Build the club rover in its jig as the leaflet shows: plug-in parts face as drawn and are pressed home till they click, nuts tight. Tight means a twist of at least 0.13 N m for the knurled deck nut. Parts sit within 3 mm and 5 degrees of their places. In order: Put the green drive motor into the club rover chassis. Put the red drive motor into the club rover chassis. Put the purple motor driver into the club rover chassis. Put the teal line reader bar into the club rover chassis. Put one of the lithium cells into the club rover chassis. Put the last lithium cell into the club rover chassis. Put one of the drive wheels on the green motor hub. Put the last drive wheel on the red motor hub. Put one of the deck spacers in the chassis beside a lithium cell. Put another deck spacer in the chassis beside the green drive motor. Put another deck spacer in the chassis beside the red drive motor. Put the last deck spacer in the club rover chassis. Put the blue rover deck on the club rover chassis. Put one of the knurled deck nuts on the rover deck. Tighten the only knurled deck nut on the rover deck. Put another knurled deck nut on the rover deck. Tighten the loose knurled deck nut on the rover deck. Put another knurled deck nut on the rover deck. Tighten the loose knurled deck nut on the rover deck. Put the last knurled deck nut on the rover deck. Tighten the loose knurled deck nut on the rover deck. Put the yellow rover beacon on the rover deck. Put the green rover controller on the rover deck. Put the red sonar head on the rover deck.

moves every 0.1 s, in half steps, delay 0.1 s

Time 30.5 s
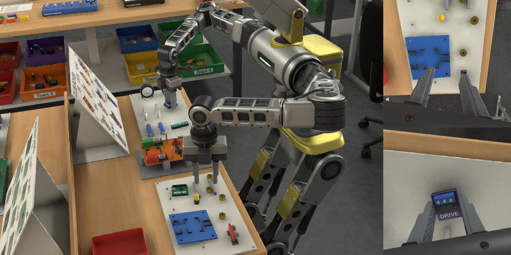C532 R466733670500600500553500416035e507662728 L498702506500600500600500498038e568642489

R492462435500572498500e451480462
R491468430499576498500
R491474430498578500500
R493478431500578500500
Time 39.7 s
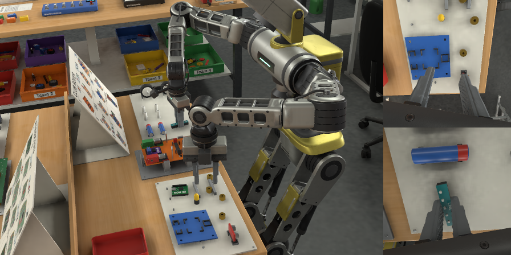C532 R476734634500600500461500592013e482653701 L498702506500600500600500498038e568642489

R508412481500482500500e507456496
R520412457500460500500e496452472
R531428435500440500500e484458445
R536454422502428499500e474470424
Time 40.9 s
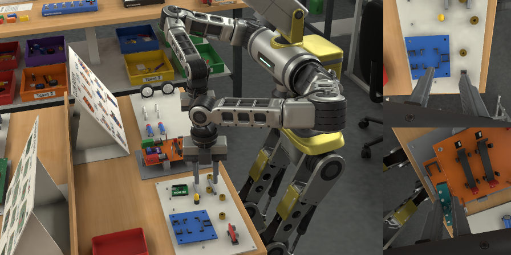C532 R495718594500600500401500489013e474644663 L498702506500600500600500498038e568642489

R508542483498482500500
R501524496
R500508500
hold
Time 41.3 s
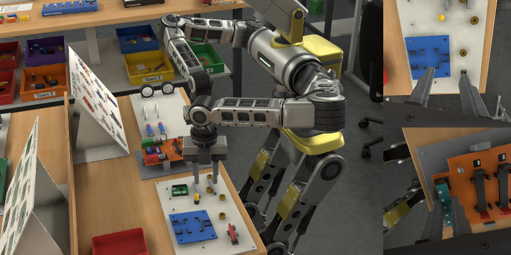C532 R496725591500600500403500476013e473649656 L498702506500600500600500498038e568642489

hold
R500502500
R500506500e500496498
R500510500
R500510500
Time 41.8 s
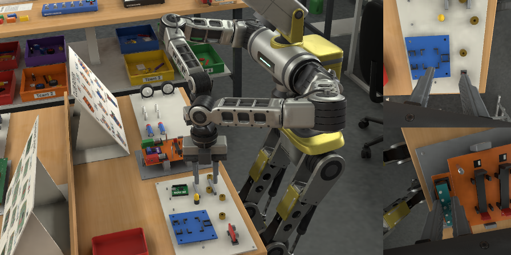C532 R496726591500600500403500477013e473649656 L498702506500600500600500498038e568642489

R500514502
R500514502
R500508500
hold
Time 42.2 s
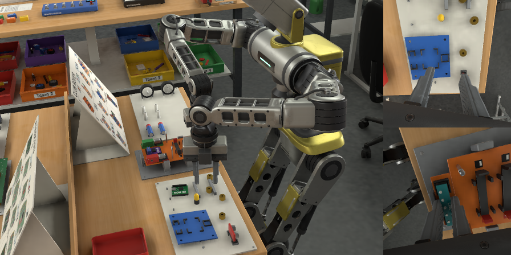C532 R496727591500600500403500477013e473650655 L498702506500600500600500498038e568642489

hold
R500518500
R500524500
R500526500
hold
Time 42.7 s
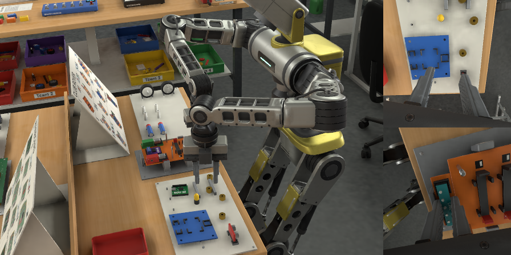C532 R496728591500600500403500477013e473650655 L498702506500600500600500498038e568642489

R500516500
R500508500
R500506500
hold
hold
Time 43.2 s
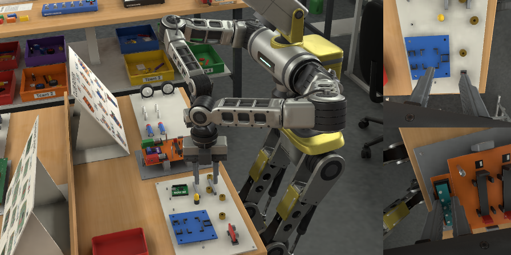C532 R496728591500600500403500477013e473650655 L498702506500600500600500498038e568642489

hold
R500506500500500500511
hold
hold
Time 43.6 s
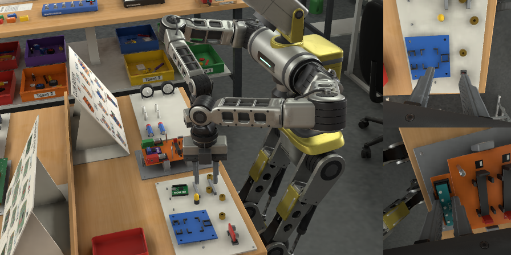C532 R496728591500600500403500477024e473650655 L498702506500600500600500498038e568642489

hold
R500500500
R500486500
R500468502
R492442508
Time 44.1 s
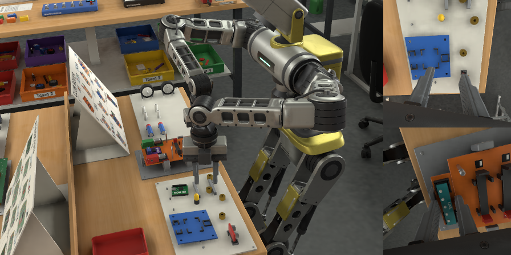C532 R496726591500600500403500477024e473650655 L498702506500600500600500498038e568642489

R481428520
R460440540
R441468560
R430494572
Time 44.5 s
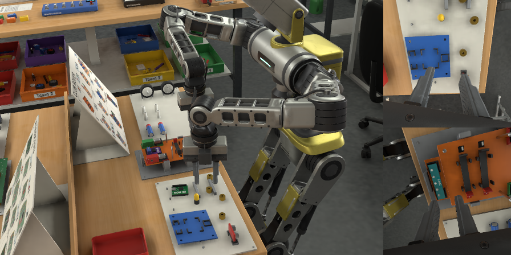C532 R490714597500600500403500477024e474644663 L498702506500600500600500498038e568642489

R430510574500500500510e508510580
R432520573e512512575
R432526571
R433530567502500500500
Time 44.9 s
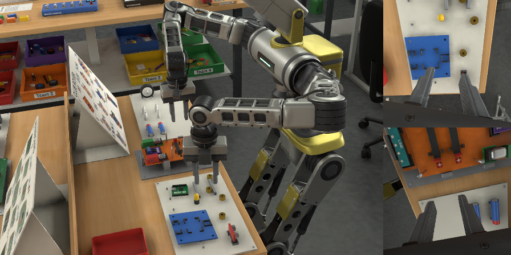C532 R476716612500600499403500477034e476645682 L498702506500600500600500498038e568642489

R438534564
R444538557
R451544550
R468542534
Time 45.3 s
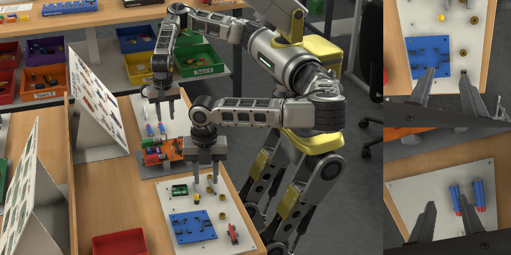C532 R463724626500600500403500477034e478651693 L498702506500600500600500498038e568642489

R483534519
R494518507
hold
hold
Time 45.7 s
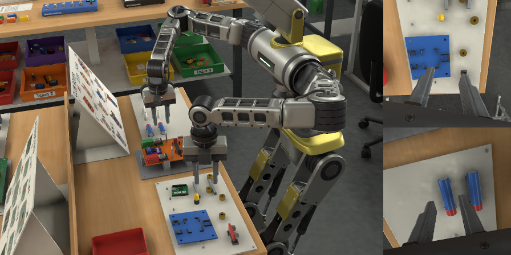C532 R460729629500600500403500477034e479654696 L498702506500600500600500498038e568642489

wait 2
R499514498
R499526498
R498532500
R500526500
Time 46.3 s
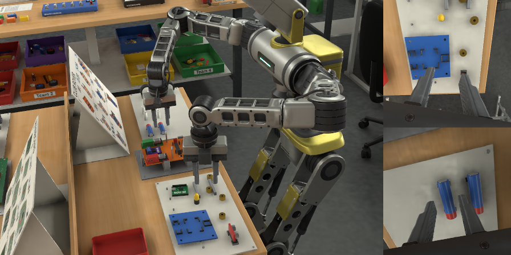C532 R459732629500600500403500476034e479656695 L498702506500600500600500498038e568642489

R500516500
hold
hold
R502500500500500500466
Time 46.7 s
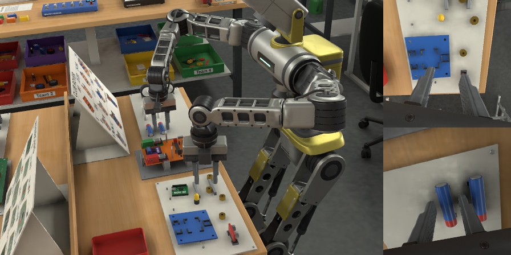C532 R459736629500600500403500477034e478657694 L498702506500600500600500498038e568642489

hold
hold
hold
hold
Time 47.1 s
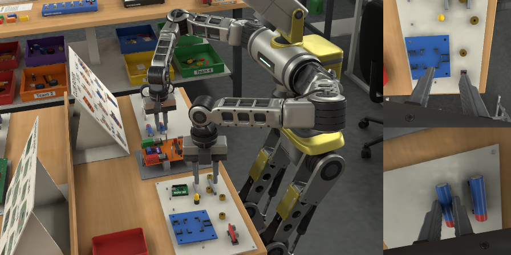C532 R459736629500600500403500477017e478657695 L498702506500600500600500498038e568642489

hold
R498484500e500486498
R501464496
R507438479
R516424458
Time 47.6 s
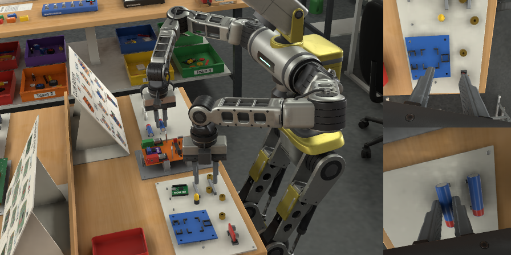C532 R459732629500600500403500477017e478655695 L498702506500600500600500498038e568642489

R523428436
R531442419
R534456407e483472420
R535468401e486476411
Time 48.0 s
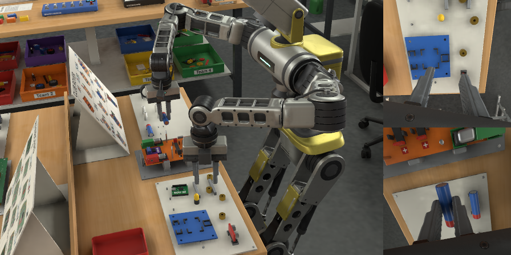C532 R464718616500600500403500477017e476649686 L498702506500600500600500498038e568642489

R535480401e490484409
R536492406e494496410
R531514417e498506420
R526530430
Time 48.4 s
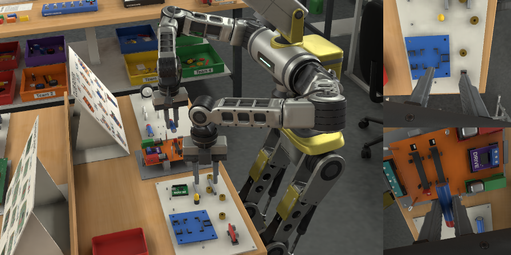C532 R472713593500600501403500477017e474645666 L498702506500600500600500498038e568642489

R516540457
R507538479
R501522496
R500508500
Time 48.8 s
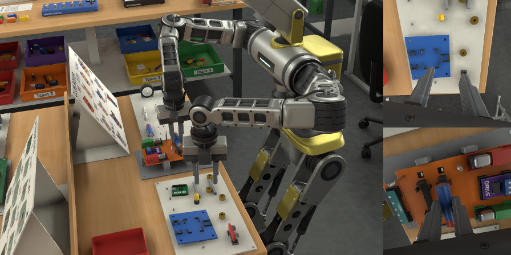C532 R475721585500600500403500477017e474649655 L498702506500600500600500498038e568642489

hold
hold
R500502500
R500506500
R500508500
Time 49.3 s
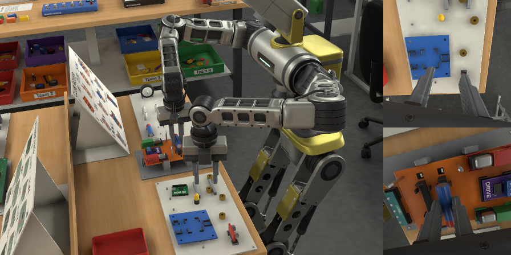C532 R475721585500600500403500477017e473649655 L498702506500600500600500498038e568642489

R500510500
R500514500
R500514500
R500510500
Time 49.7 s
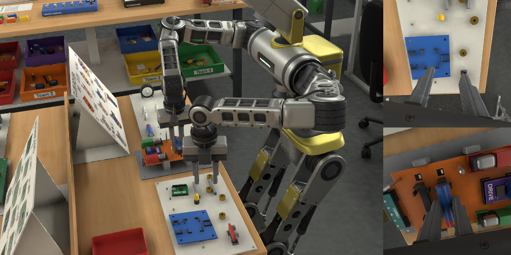C532 R475724585500600500403500477017e473651655 L498702506500600500600500498038e568642489

R500504500
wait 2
R500516500
R500528500
R500526500
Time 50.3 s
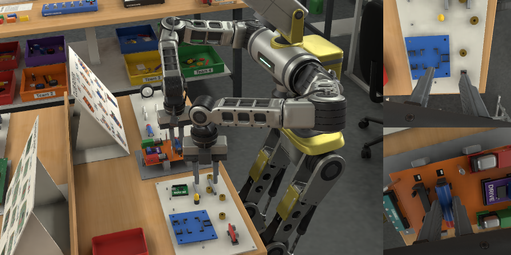C532 R475725585500600500403500477017e473652655 L498702506500600500600500498038e568642489

hold
R500512500
R500508500
R500506500
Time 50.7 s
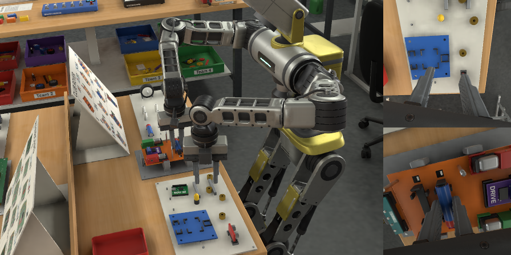C532 R475726585500600500403500477017e473652655 L498702506500600500600500498038e568642489

hold
hold
R500506500500500500510
R500506500500500500507
hold
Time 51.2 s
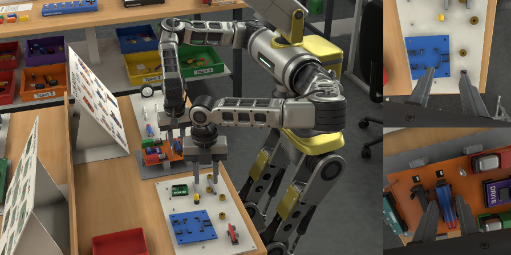C532 R475727585500600500403500477027e473652655 L498702506500600500600500498038e568642489

hold
R500490500
R500472500
R493450513
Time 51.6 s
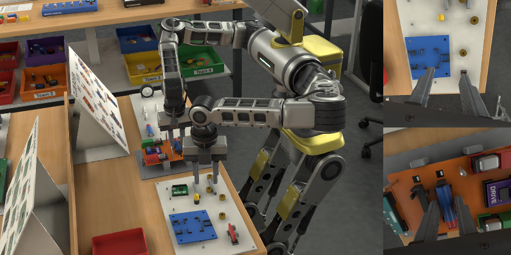C532 R475726585500600500403500477024e473652655 L498702506500600500600500498038e568642489

R478432532
R462438557
R449462579
R440490591500500500510e505494587
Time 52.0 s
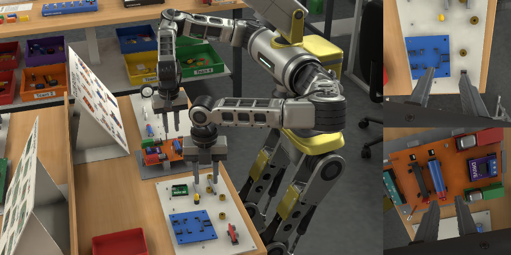C532 R470713594500600500403500477024e473646663 L498702506500600500600500498038e568642489

R439508595
R440518593
R443530587
R450540577
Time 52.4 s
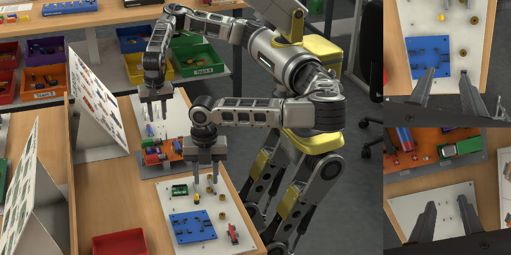C532 R458714611500600500403499477034e475647681 L498702506500600500600500498038e568642489

R458554566
R468556548
R482552525500498500500
R494536509
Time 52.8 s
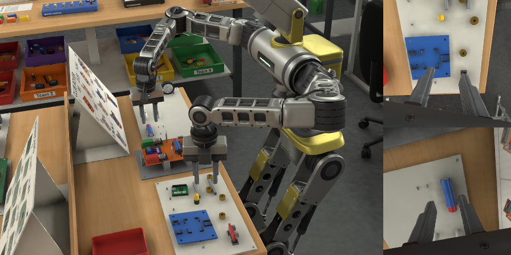C532 R449726626500600500403500476034e477653690 L498702506500600500600500498038e568642489

hold
R500502500
hold
hold
R498512500
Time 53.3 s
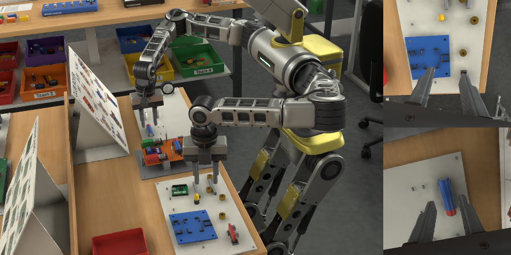C532 R449729627500600500403500476034e477656691 L498702506500600500600500498038e568642489

R498526500500502500500
R500532500
R500526500e497504493
R500516500
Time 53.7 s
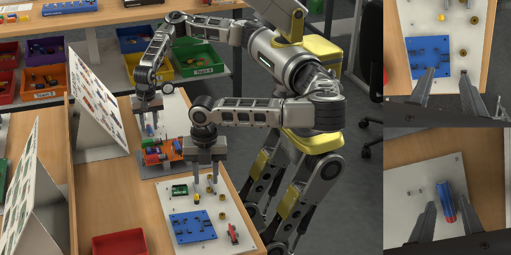C532 R448734627500600500403500477034e476658690 L498702506500600500600500498038e568642489

hold
hold
R500500500500500500466
hold
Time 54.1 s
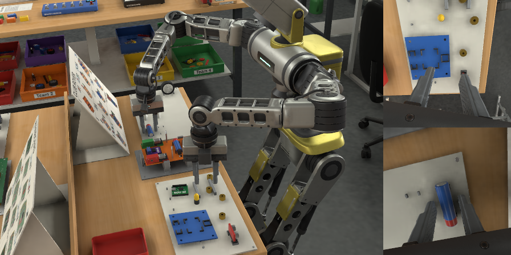C532 R448736627500600500403500477033e476658689 L498702506500600500600500498038e568642489

hold
hold
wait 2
R500484498
R501464496
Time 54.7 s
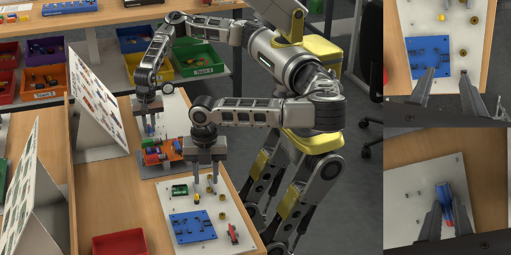C532 R448736627500600500403500477017e476658689 L498702506500600500600500498038e568642489

R509436490
R519418480
R535418463
R549432446
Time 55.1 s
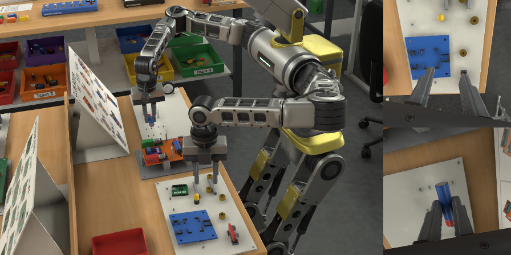C532 R450724624500600500403500477017e477652690 L498702506500600500600500498038e568642489

R561450432
R568466427e492470445
R571480424
R569490424
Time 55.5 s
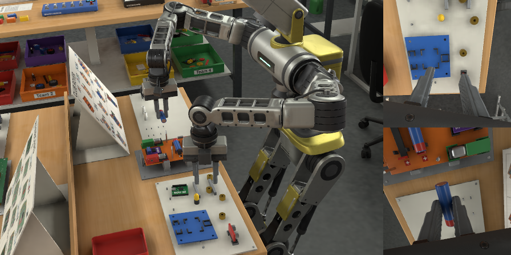C532 R462712611500600500403500477017e475646681 L498702506500600500600500498038e568642489

R567502425
R564512428
R558526437
R547540449
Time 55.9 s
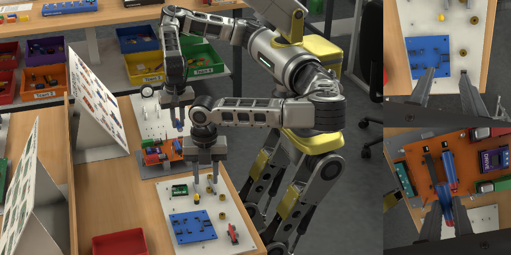C532 R478713593500600500403500477017e474644666 L498702506500600500600500498038e568642489

R528544469
R511538486
R503522497
hold
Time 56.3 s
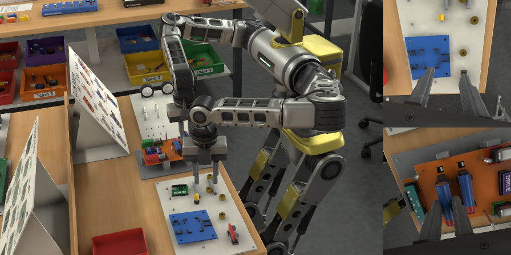C532 R483721587500600500403500477017e473648657 L498702506500600500600500498038e568642489

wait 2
R500502500
R500504500
R500508500
R500512500
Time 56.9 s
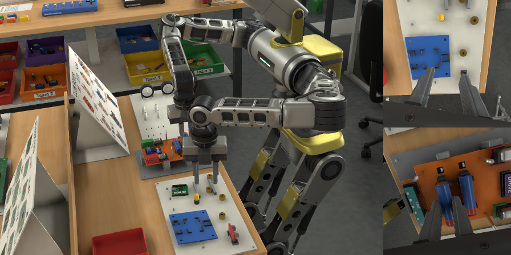C532 R483722587500600500403500477017e473649657 L498702506500600500600500498038e568642489

R500514500
R500514500e501500496
hold
hold
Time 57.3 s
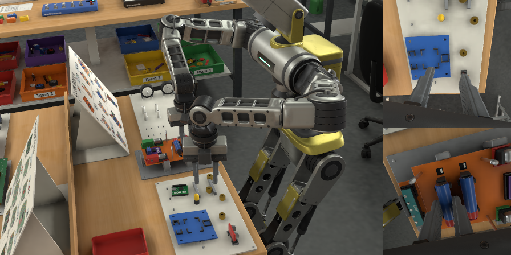C532 R483725588500600500403500477017e473650656 L498702506500600500600500498038e568642489

R500502500
hold
R500504500
R500516500
R500528500
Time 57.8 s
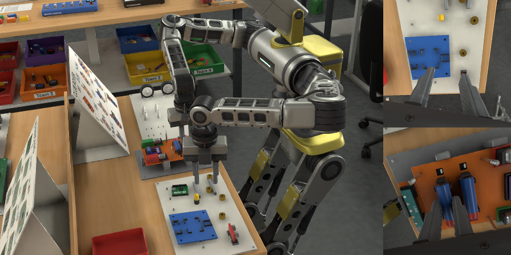C532 R483725588500600500403500477017e473649656 L498702506500600500600500498038e568642489

R500524500
hold
R500512500
R500506500
hold
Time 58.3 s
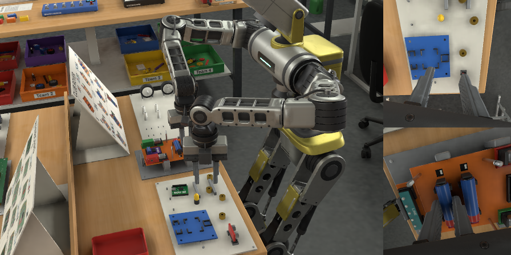C532 R483726587499600500403499477017e473650656 L498702506500600500600500498038e568642489

hold
R500506500500500500510
R500506500500500500507
hold
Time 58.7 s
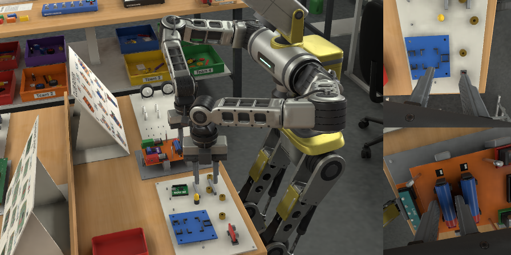C532 R483726588500600500403500476025e473650656 L498702506500600500600500498038e568642489

hold
R500496500
R500482500
R500464502
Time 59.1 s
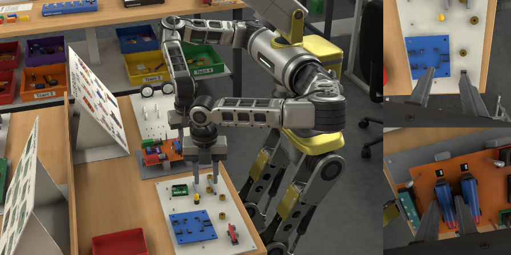C532 R483726588500600500403500477024e473651656 L498702506500600500600500498038e568642489

R495442513
R489430530
R476446560
R466472587
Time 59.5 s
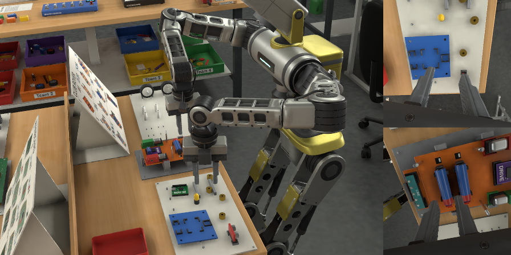C532 R482716591499600500403499477024e474645661 L498702506500600500600500498038e568642489

R460490602
R460496604e517500603
R460498602e524502600
R460500602e529510595
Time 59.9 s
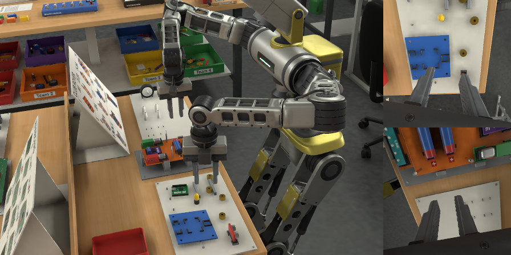C532 R473712613500600499403499476024e476644682 L498702506500600500600500498038e568642489

R460504602e535514590
R460504602
R460504602
R460506602502500500540
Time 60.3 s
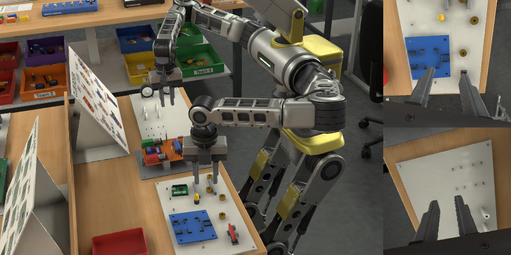C532 R465712635500600499403500476024e484647702 L498702506500600500600500498038e568642489

R460508602502500500540
R461508600502500500540
R461506598
R461506596
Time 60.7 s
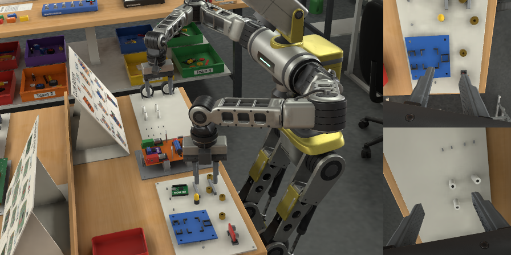C532 R458714654500600500403500476072e494652717 L498702506500600500600500498038e568642489

R462508592
R463510590
R465510590e528506521
R465510588500500500500
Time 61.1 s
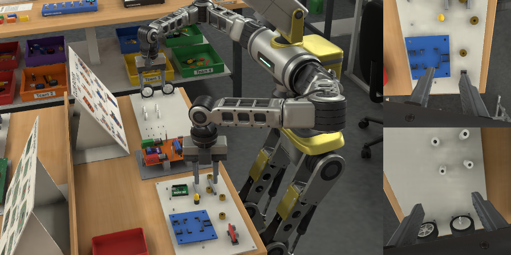C532 R449716676500600500403500476072e502657724 L498702506500600500600500498038e568642489

R466510585
R469514579
R476516560
R483516539
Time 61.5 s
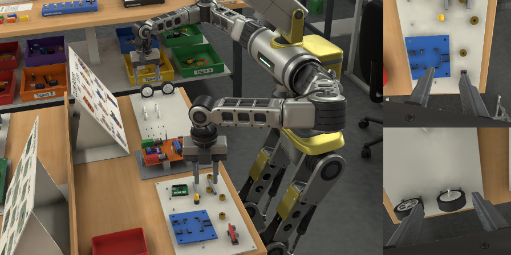C532 R443718692500600499403500476072e506658727 L498702506500600500600500498038e568642489

R492510519
hold
R500500500
hold
R500502500
R500512500
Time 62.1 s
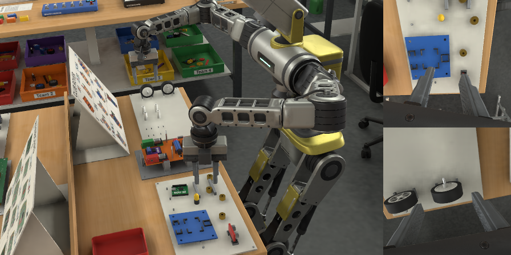C532 R441720698500600500403500476072e506659727 L498702506500600500600500498038e568642489

R500524498
R500538498
R499546498
R498540500
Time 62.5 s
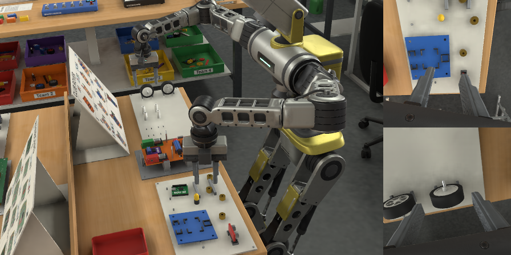C532 R441725697500600500403500476072e506659727 L498702506500600500600500498038e568642489

R500528500
hold
R500504500
hold
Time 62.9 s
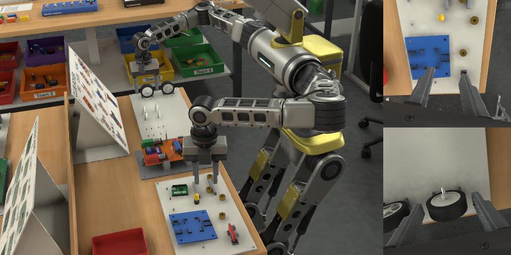C532 R441731697500600500403500476072e505660727 L498702506500600500600500498038e568642489

R500500500500500500460
R500500500500500500460
R500500500500500500460
R500500500500500500490
